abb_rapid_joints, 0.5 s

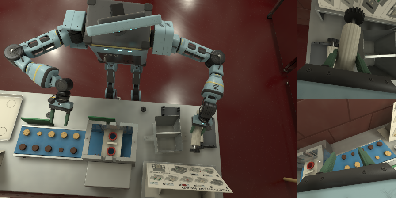R joints 110 61 -94 130 -148 79 86, 541 -280 331, 80 -13 -58, -16 -99 0, 68. L joints 48 79 -36 97 -101 58 7, 496 517 185, 42 -10 -90, -12 -99 5, 53. Torso joints 456. Base. Camera 887 139 1506, -41 4 -91, -6 100 7
T_ROB_R: MoveAbsJ [109.5,60.8,-93.6,129.5,-147.6,78.7,85.6], vmax, fine, tool0;
T_ROB_R: g_MoveTo 67.9;
T_ROB_L: MoveAbsJ [48.1,79.3,-36.2,96.7,-100.6,57.5,6.7], vmax, fine, tool0;
T_ROB_L: g_MoveTo 53.4;
Set_torso [456.4];
Set_base [0.0,0.0,0.0];

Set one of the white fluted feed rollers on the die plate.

T_ROB_R: MoveAbsJ [109.4,60.9,-93.6,129.5,-147.6,78.5,85.6], vmax, fine, tool0;
T_ROB_L: MoveAbsJ [61.4,67.5,-36.4,99.0,-96.2,73.1,12.9], vmax, fine, tool0;
T_ROB_L: g_MoveTo 43.5;
Set_base [-0.1,0.0,0.0];
